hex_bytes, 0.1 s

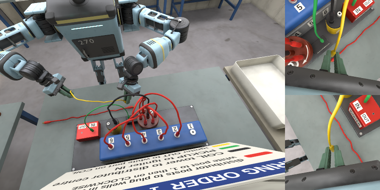R -439 621 409, 41 91 -6, -14 0 -99, 11. L -113 624 363, -25 90 -35, -73 6 68, 11. Base. Camera 765, -4 84 54, 100 4 0

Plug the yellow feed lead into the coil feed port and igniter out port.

80E86681080983F7E7FFF87983B837874834756FFF800800800
